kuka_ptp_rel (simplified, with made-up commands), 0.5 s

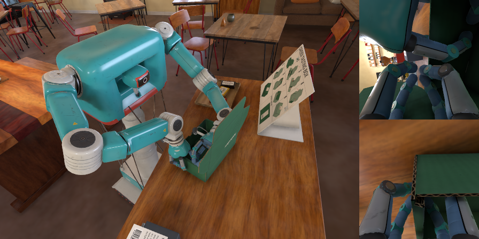R joints 79 40 -87 107 67 -74 45, 443 -118 29, 21 -1 -98, 72 67 15, 16, tips 0 -15 121, 16 0 120, 0 15 121, -14 0 120. L joints 54 10 -42 60 106 -53 -28, 508 -117 92, -5 -95 -31, -68 26 -68, 9, tips 0 10 121, 13 0 123, 0 -13 123, -9 0 121. Torso joints 407. Base. Camera 768 -484 719, -49 56 -67, 79 60 -8

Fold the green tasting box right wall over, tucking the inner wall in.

R: PTP_REL {A1 -0.17, A2 -0.15, A3 -0.09, A4 -0.19, A5 -0.19, A6 0.11, A7 -0.01}
R: GRIP(1.5)
R: SET_index({index_x -0.9, index_y 0.5, index_z -0.3})
R: SET_ring({ring_x -0.5, ring_y 1.0, ring_z 0.2})
L: PTP_REL {A1 -0.28, A2 0.38, A3 0.17, A4 0.27, A5 0.06, A6 -0.26, A7 -0.15}
L: GRIP(36.6)
L: SET_thumb({thumb_x 0.0, thumb_y 3.2, thumb_z 0.0})
L: SET_ring({ring_x -3.8, ring_y 0.0, ring_z -0.7})
